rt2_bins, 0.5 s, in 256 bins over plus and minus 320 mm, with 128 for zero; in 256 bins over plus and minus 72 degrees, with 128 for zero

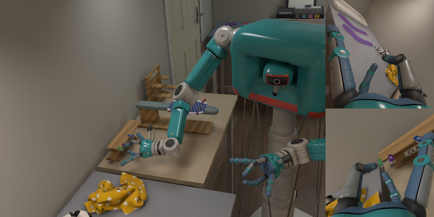R 548 -440 103, 43 -89 -16, -21 7 -97, 19, tips 0 -16 123, 96 0 109, 0 16 123, -93 0 112. L 535 160 245, 94 -34 -9, 8 -4 100, 18, tips 0 16 123, 95 0 110, 0 -16 123, -96 0 109. Base. Camera 1278 649 988, -58 -66 -48, -71 70 -10

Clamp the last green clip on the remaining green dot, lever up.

0 129 126 127 128 128 128 217 128 128 128 128 128 128 128 128 128 128 128 128 128 128 128 128 128 128 218 128 128 128 128 128 128 128 128 128 128 128 128 128 128 128
